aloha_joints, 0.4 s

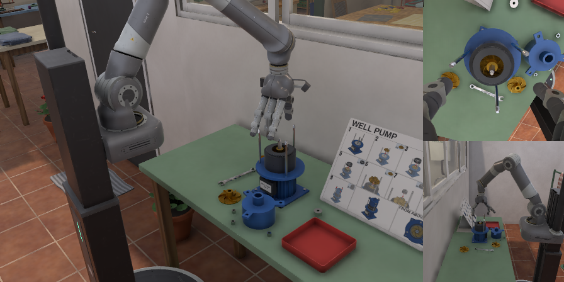R joints -7 29 -43 109 8 61 92, 510 -232 279, 0 0 -100, -91 -42 0, 124, tips 0 -75 176, 30 124 158, 0 73 178, -30 124 157. Torso joints 839. Camera -330 -1245 891, 44 78 -45, 85 -53 -8
[-0.127, 0.506, -0.746, 1.896, 0.145, 1.063, 1.598, 0.81, 0.000, -0.075, 0.176, 0.030, 0.124, 0.158, 0.000, 0.073, 0.178, -0.030, 0.124, 0.157, 0.839]

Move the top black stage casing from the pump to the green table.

[-0.078, 0.597, -0.686, 1.926, 0.272, 0.935, 1.570, 0.82, 0.000, -0.074, 0.176, 0.030, 0.125, 0.156, 0.000, 0.073, 0.178, -0.030, 0.124, 0.158, 0.839]
